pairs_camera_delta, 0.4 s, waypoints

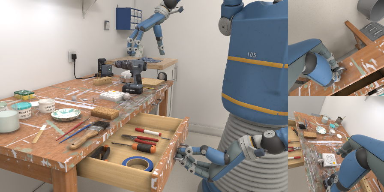R 21 -250 1291, -3 96 27, -91 9 -41, 154, tips 26 -17 196, 37 167 199, 7 168 200, -22 168 194. L 148 223 876, -92 -26 30, 16 -94 -31, 0, tips 26 -65 196, 37 -86 199, 7 -84 198, -23 -89 194. Camera 480, 3 -96 -27

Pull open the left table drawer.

R: position x=+0 y=+0 z=+0 rotation rx=-0.1 ry=+0.0 rz=+0.0 | L: position x=+1 y=+0 z=+0 rotation rx=+0.1 ry=+0.2 rz=-0.1 grip=+15 thumb thumb_x=+0 thumb_y=+11 thumb_z=+0 index index_x=+0 index_y=-11 index_z=+0 middle middle_x=+0 middle_y=-14 middle_z=+0 ring ring_x=+0 ring_y=-10 ring_z=+0
